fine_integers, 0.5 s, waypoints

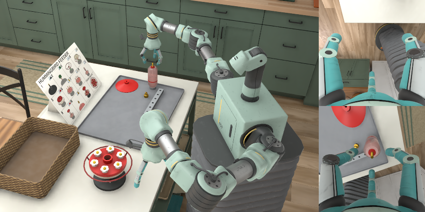R 228 -786 202, 0 0 -100, -100 -5 0, 73, tips 0 -45 147, 38 22 147, -39 22 147. L 429 142 324, 0 0 -100, 0 -100 0, 142, tips 0 82 147, 71 -41 147, -71 -41 147. Base. Camera 633 1031 1362, -19 -76 -63, -97 23 1
22841,-78608,20237,22712,-21699,-2,7284,0,-4464,14704,3819,2239,14681,-3851,2202,14702,42931,14233,32374,-31401,-9,26,14210,0,8201,14657,7109,-4105,14653,-7109,-4104,14653,0,0,0

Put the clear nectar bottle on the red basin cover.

22750,-78628,12455,22709,-21720,-5,7289,0,-4483,14704,3824,2252,14676,-3864,2201,14696,42917,14238,32380,-31408,-8,40,14210,0,8202,14656,7109,-4105,14653,-7109,-4104,14653,0,1,2
